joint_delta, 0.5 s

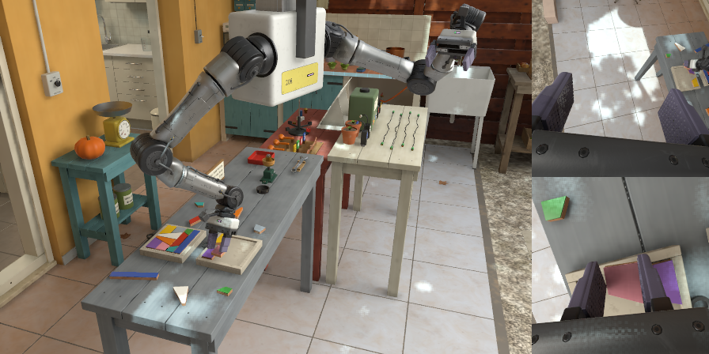R joints -31 47 -58 109 -21 -82 -23, -2 -336 944, 9 -49 -87, -98 -19 0, 37. L joints 62 31 -31 103 -80 88 -27, 517 105 1542, 0 -82 -57, -100 0 -1, 94. Torso joints 689. Base. Camera 946 -1262 1801, -57 71 -42, 78 62 -1

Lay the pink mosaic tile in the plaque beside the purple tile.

R500489474495461498479463 B500500500
